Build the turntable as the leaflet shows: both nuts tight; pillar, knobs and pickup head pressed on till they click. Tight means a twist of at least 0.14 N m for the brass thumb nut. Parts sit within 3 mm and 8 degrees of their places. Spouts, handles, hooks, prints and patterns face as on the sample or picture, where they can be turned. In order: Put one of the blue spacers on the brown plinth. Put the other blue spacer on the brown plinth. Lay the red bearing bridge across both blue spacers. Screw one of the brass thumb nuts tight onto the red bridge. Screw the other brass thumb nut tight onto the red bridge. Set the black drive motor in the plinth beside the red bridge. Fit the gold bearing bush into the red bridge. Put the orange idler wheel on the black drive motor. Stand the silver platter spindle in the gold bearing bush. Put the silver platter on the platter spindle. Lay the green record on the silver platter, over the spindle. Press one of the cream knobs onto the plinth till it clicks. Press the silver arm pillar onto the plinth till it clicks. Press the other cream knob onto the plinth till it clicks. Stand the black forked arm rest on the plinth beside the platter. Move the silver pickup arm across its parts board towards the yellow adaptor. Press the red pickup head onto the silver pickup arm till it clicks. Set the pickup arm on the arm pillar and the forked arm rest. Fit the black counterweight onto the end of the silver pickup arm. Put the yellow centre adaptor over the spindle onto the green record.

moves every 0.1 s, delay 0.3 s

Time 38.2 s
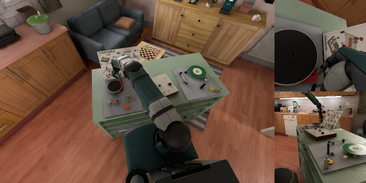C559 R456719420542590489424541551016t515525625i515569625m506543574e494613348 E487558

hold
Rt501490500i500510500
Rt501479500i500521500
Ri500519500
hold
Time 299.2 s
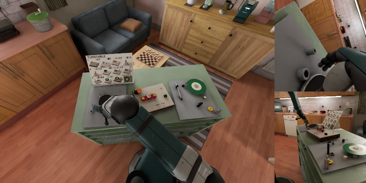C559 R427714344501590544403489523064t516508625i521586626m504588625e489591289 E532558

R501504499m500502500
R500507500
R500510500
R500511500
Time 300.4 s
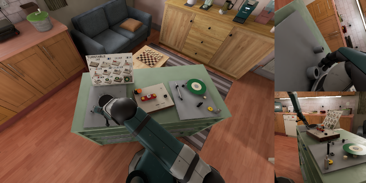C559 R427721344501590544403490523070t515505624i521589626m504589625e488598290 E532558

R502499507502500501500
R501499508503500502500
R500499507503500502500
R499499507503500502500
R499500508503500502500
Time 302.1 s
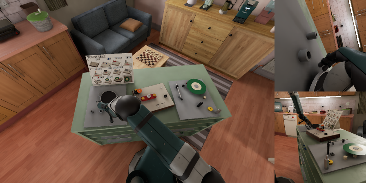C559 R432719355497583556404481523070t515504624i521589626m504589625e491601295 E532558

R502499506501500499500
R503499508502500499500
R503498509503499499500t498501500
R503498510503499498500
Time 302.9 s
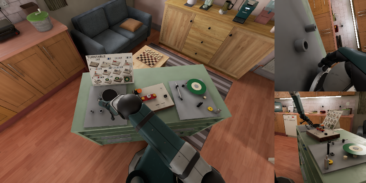C559 R434718361499580560404483521070t515504624i521589626m504589625e493602297 E532558

R500498510502499498500
R499499509502499498500t500501500
R498499507501499498500
R499499505501499498500
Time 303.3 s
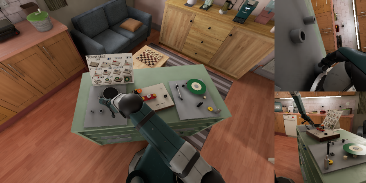C559 R434718366500578563403485519070t514504624i521589626m504589625e494603298 E532558

R499499504502499499500
R499498502
R499497499
R499493497
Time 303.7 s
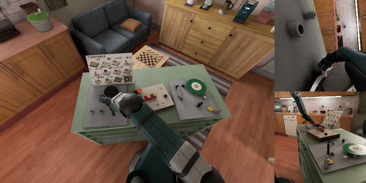C559 R434718369502577564402487518070t515505624i521589626m504589625e494604298 E532558

R499488498499500500500t500499500
R501485503494504502500
R503485508489509505500
R504489510487511505500
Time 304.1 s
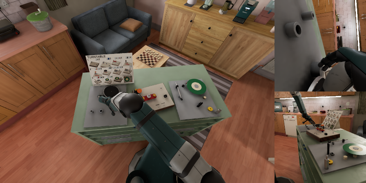C559 R433714368501577564402487517069t515505624i521589626m504589625e494601298 E532558

R504494510488511505500
R504497510489510505500
R504498509489510504500
R504498509489511504500
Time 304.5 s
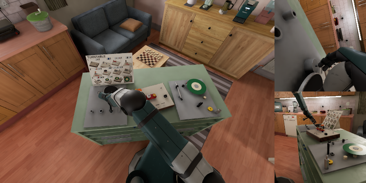C559 R434710372504587550407485534070t515504624i521589626m504589625e496597299 E532558

R505500510489511505500
R505501510490511505500
R504501509490511504500
R503501509490511504500
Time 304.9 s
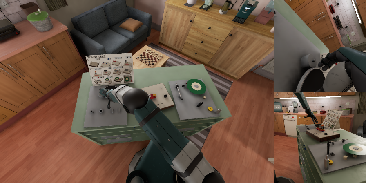C559 R436710375504594534415486551070t515504624i521589626m504589625e498598301 E532558

R504501509491511504500
R505502509491511504500
R504502509491511504500
R504502509491511504500
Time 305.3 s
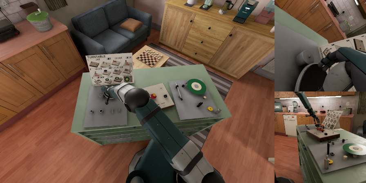C559 R438711378502598519425489566070t515504624i521589626m504589625e500600302 E532558

R504503508492510503500
R503502505495506502500
hold
hold
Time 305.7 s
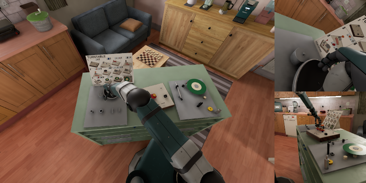C559 R439712382499600505438495578070t515504624i521589626m504589625e501604304 E532558

R500500500500500500500
hold
hold
Rt500492500i500507500m500508500
Rt501484498i500513498m500520498
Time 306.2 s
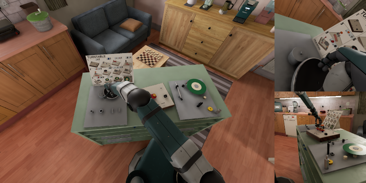C559 R439712382499600504439496579070t515504624i521589626m504589625e501605305 E532558

Rt501483498i502521495m500521498
Rt501484497i503520494m500521496
Ri503520492m500521493
Ri502517491m500521492
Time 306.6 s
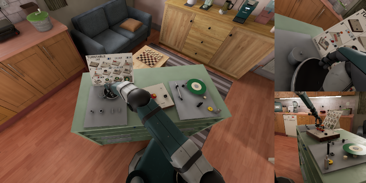C559 R439712382499600504439496579096t515491623i521602624m504606624e501605304 E532558

Ri502514491m500519491
Ri501513491m500514493
Ri501512490m500510494
Ri501511490m500508496
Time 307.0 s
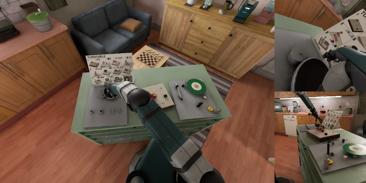C559 R439712382499600504439496579096t516482621i525625614m504631616e501605305 E532558

Rm500507496
Ri501507493m500506497
Rt500494497i500503496m500497503
Rm500495505
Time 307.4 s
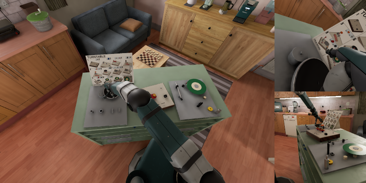C559 R439712382499600504439496579096t516481620i526637604m504644609e501605305 E532558

hold
hold
Rt500499500
hold
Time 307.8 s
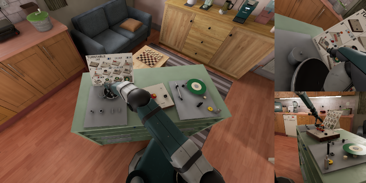C559 R439712382499600504439496579096t516476618i526638603m504641612e501605305 E532558

hold
hold
hold
hold
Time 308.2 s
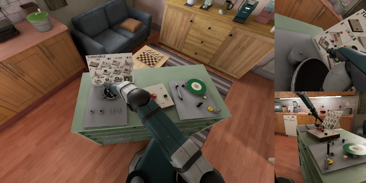C559 R439712382499600504439496579096t516475618i526638604m504641613e501605305 E532558

R504505501499504502500
R508510503498507504500
R510513505499507505500
R509513505499506504500
R506513502
R501512500500501501500
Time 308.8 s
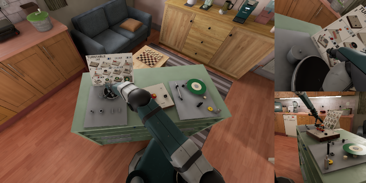C559 R441715383495600502445495583096t516475618i526638604m504641613e502607306 E532558

R499509500
R499507499
R499505500
R499503500
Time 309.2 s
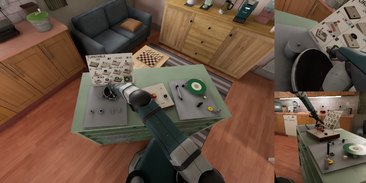C559 R443721384492600502449494586096t516475618i526638604m504641613e503612306 E532558

Ri501505494
R500501499i501506493
Ri502506493
Ri501505494
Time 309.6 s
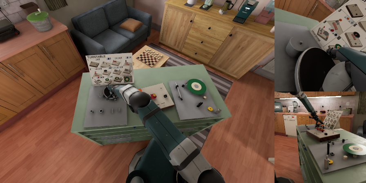C559 R442722384492600502449494586096t516475618i525638603m504641613e502613306 E532558

Ri500501499
Rt500510505i499496504m500494504
Rt500522507i498492509
Rt498523506
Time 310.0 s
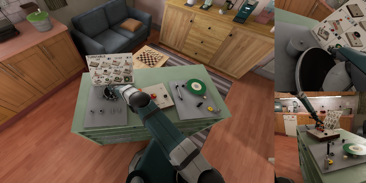C559 R442723383492600502448494586096t516475618i527643598m504641613e502613306 E532558

Rt496518504
Rt498510502
Rt501506502
Rt501506502
